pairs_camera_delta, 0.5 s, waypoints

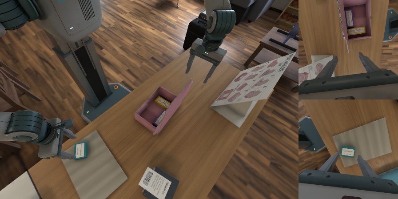R -336 208 608, 3 52 85, 21 83 -51, 77. L 233 -119 678, -2 53 85, -79 -52 31, 87. Base. Camera 740, 2 -53 -85

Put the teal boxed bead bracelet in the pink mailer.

R: position x=-1 y=+43 z=+70 grip=+32 | L: position x=+0 y=+0 z=+0 | base forward=+0 left=+0 turn_left=+0.0
